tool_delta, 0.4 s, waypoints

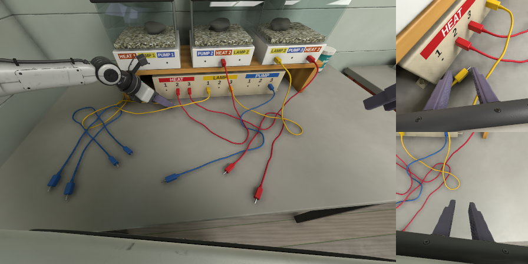R 402 201 243, 2 93 38, 100 0 -7, 30. L -135 397 485, 45 78 44, 70 0 -71, 44. Base. Head 4 51. Camera 415, 0 78 63, 100 0 0

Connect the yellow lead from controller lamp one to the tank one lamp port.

R500500500 L480517484472487541500 B500500500
